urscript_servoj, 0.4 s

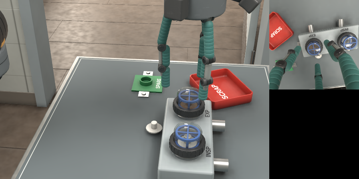R joints -22 11 23 91 -22 78 137, 570 127 116, 0 0 -100, 53 -85 0, 72. Torso joints 696. Camera 558 -514 505, -12 83 -54, 99 13 -2
servoj([-0.3760, 0.1886, 0.3961, 1.5950, -0.3835, 1.3570, 2.3892])
rq_move(111)
set_torso([0.696])

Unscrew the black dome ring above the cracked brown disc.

servoj([-0.4147, 0.2426, 0.4505, 1.6881, -0.3219, 1.1771, 2.5666])
